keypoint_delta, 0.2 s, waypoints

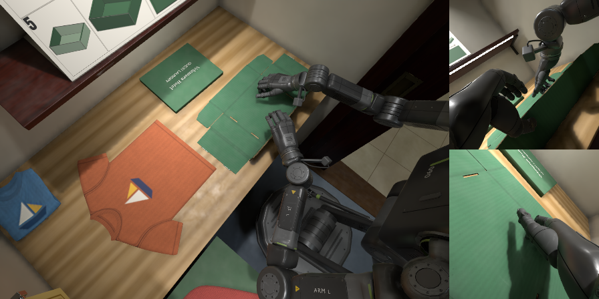R 242 859 561, -5 100 4, -88 -6 46, 0, tips 64 96 79, 23 81 105, 5 84 110, -14 78 106, -31 69 91. L 236 771 391, -14 74 65, 15 67 -73, 49, tips 14 -16 124, 21 -80 125, 4 -80 125, -12 -81 122, -28 -83 109. Base. Camera 857, 6 93 36, 100 -6 0

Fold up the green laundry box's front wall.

R500521499512499492512501492t500500500i500500500m501503508r500501500l500501500 L508507493502503496500497503t499501500m500500500r500500500 B500500500
